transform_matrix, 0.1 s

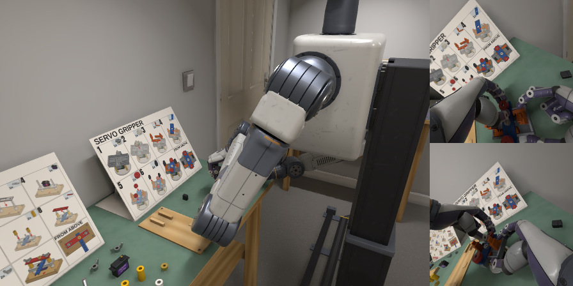R 326 -46 55, 29 92 -26, 95 -30 2, 45, tips 16 18 124, 24 75 125, 7 80 125, -11 43 57, -22 41 52. L 374 -14 77, 0 0 -100, -100 6 0, 19, tips 15 -29 124, 24 -64 125, 7 -64 125, -10 -40 66, -21 -39 60. Base. Camera -71 757 596, 48 -78 -39, -86 -52 -1
right matrix: 0.061 0.954 0.293 0.326 0.250 -0.299 0.921 -0.046 0.966 0.017 -0.257 0.055; gripper: 0.045; thumb: 0.016 0.018 0.124; index: 0.024 0.075 0.125; middle: 0.007 0.080 0.125; ring: -0.011 0.043 0.057; little: -0.022 0.041 0.052
left matrix: -0.058 -0.998 -0.002 0.374 -0.998 0.058 0.000 -0.014 0.000 0.002 -1.000 0.077; gripper: 0.019; thumb: 0.015 -0.029 0.124; index: 0.024 -0.064 0.125; middle: 0.007 -0.064 0.125; ring: -0.010 -0.040 0.066; little: -0.021 -0.039 0.060
base: 0.000 0.000 0.000

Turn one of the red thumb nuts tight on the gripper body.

right matrix: 0.071 0.954 0.290 0.326 0.252 -0.299 0.920 -0.045 0.965 0.008 -0.262 0.052; gripper: 0.031; thumb: 0.017 0.026 0.123; index: 0.023 0.075 0.125; middle: 0.007 0.073 0.123; ring: -0.011 0.043 0.056
left matrix: -0.099 -0.995 -0.003 0.375 -0.995 0.099 -0.001 -0.013 0.001 0.003 -1.000 0.077; gripper: 0.017; thumb: 0.015 -0.033 0.123; index: 0.024 -0.062 0.125; middle: 0.007 -0.063 0.125; ring: -0.010 -0.041 0.066; little: -0.021 -0.039 0.059
